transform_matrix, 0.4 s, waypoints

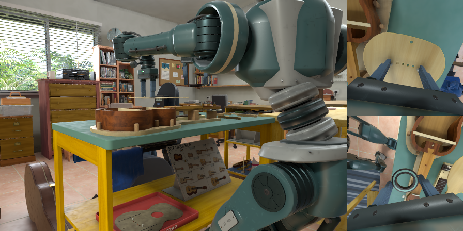R 347 110 1016, 0 1 -100, 71 71 0, 69. L 572 240 964, 1 0 -100, 97 23 1, 74. Base. Camera -491 562 962, 92 -39 -8, -39 -92 0
right matrix: -0.707 0.708 -0.003 0.347 0.708 0.707 0.009 0.110 0.009 0.004 -1.000 1.016; gripper: 0.069
left matrix: -0.234 0.972 0.007 0.572 0.972 0.234 0.001 0.240 0.000 0.007 -1.000 0.964; gripper: 0.074
base: 0.000 0.000 0.000

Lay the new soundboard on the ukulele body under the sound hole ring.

right matrix: -0.697 0.717 -0.006 0.347 0.717 0.697 0.005 0.110 0.008 -0.001 -1.000 1.016; gripper: 0.067
left matrix: -0.232 0.973 0.003 0.572 0.973 0.232 -0.009 0.240 -0.009 0.001 -1.000 0.965; gripper: 0.064
base: 0.000 0.009 0.111
